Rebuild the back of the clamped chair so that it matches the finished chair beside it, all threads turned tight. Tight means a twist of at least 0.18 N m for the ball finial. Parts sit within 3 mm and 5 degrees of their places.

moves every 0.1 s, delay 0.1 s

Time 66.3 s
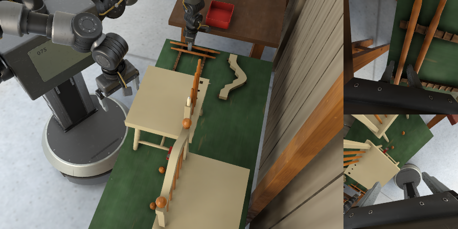C559 R461714394500600500425500434110e389633400 L528842564499600500472500404034e509711569

hold
hold
L499499500500500500466
hold
L500500500
hold
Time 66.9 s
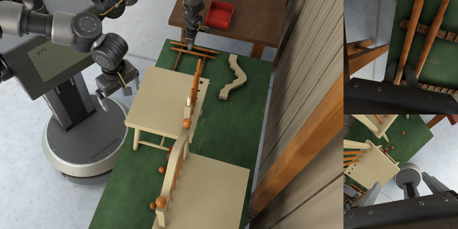C559 R461714394500600500425500434110e389633400 L528843565500600501472500404019e509713568

hold
hold
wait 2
L500483499499501499500
L501465496497503498500
L501451489492506495500
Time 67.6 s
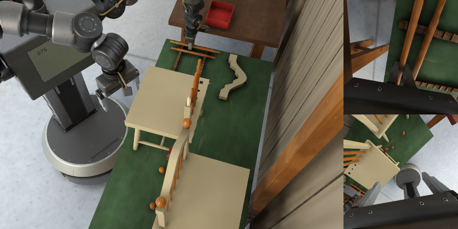C559 R461714394500600500425500434110e389633400 L529839564501600500471500404013e509712569

L501448479487510494500e475457516
L501450470485512492500
L501454462484512492500
L501456458485512492500
L501455456484512492500
